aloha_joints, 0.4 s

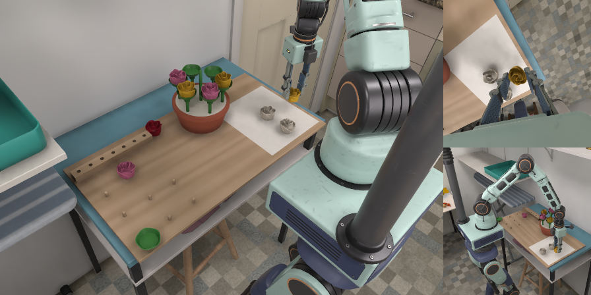R joints 34 43 -8 109 10 29 -32, 387 -297 874, 0 0 -100, -28 -96 0, 41. Torso joints 428. Base. Camera -146 531 1586, 50 -49 -72, -67 -74 3
[0.585, 0.745, -0.131, 1.907, 0.178, 0.500, -0.558, 0.29, 0.428, 0.000, 0.000, 0.000]

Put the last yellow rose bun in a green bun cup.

[0.365, 0.653, -0.193, 1.852, 0.180, 0.660, -0.309, 0.28, 0.428, 0.000, 0.000, 0.000]
